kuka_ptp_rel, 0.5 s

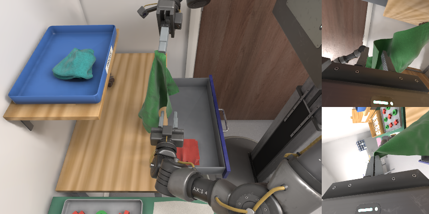R joints 50 23 -37 114 -67 -8 -20, 493 19 1183, 12 91 -40, -5 -40 -91, 2. L joints 39 29 -73 65 -31 52 22, 473 58 918, -7 -100 -3, 100 -7 0, 37. Torso joints 881. Base. Camera 477 516 1557, 3 -61 -79, -100 -2 -2

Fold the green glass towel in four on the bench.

R: GRIP(0.4)
L: PTP_REL {A1 0.34, A2 -1.25, A3 -0.36, A4 -0.58, A5 -0.12, A6 -0.36, A7 -0.02}
L: GRIP(37.0)
